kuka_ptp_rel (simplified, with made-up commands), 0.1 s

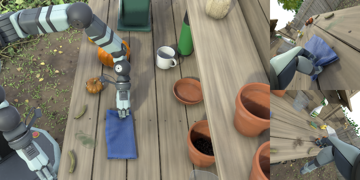R joints 125 2 62 81 62 -2 -10, 580 2 1072, 0 0 -100, 100 0 0, 81, tips 13 -10 103, 18 89 104, 3 90 105, -11 90 102. L joints 119 33 -27 85 -53 -11 -60, 509 388 895, 10 -7 -99, -77 63 -12, 10, tips 12 -21 105, 13 -51 105, 5 -36 63, -9 -34 56. Torso joints 758. Camera 1013 -95 1909, -43 47 -77, 71 71 5

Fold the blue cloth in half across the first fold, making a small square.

L: PTP_REL {A1 -0.10, A2 -0.15, A3 0.21, A4 -0.13, A5 0.14, A6 0.04, A7 0.20}
L: GRIP(3.0)
L: SET_thumb({thumb_x 0.0, thumb_y -1.4, thumb_z 0.1})
L: SET_index({index_x 0.0, index_y 1.0, index_z 0.5})
